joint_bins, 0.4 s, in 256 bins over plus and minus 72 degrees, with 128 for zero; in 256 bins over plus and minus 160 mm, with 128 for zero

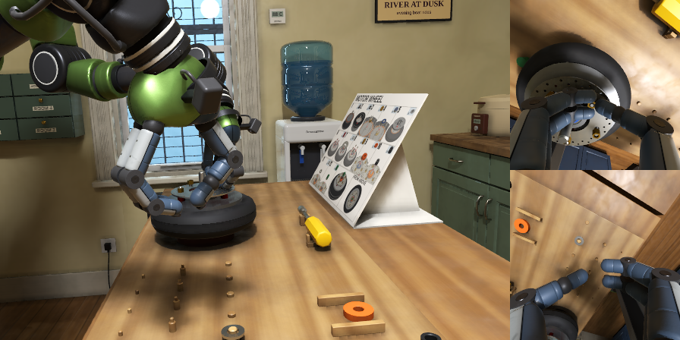R joints 33 -3 107 36 -86 119, 444 -382 169, 0 0 -100, -85 -52 0, 16, tips 0 -17 130, 12 16 131, -12 16 131. L joints -26 6 87 27 -63 135, 486 -27 106, 0 0 -100, 42 -91 0, 0, tips 0 8 128, 12 -7 130, -12 -7 130. Torso joints 837. Base. Camera 486 -800 284, 7 98 -18, 100 -8 -4

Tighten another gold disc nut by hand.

128 128 128 128 128 128 33 128 128 128 128 128 128 128 128 128 132 141 111 147 84 59 0 128 126 127 128 130 127 128 129 128 128 128 128 128
